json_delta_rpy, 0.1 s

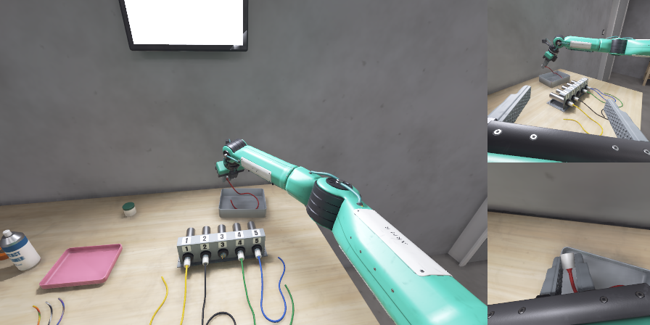R 899 -86 976, 50 13 -86, 26 -97 0, 18. L 435 378 1129, 50 -86 -7, -86 -49 -10, 110. Base. Camera 145 -16 1450, 87 -17 -46, -19 -98 0

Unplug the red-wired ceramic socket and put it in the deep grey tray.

{"right": {"position": {"x": -2.5, "y": -2.8, "z": -15.9}, "rotation": {"roll": 0.0, "pitch": 0.3, "yaw": 1.2}, "grip": 0.00}}
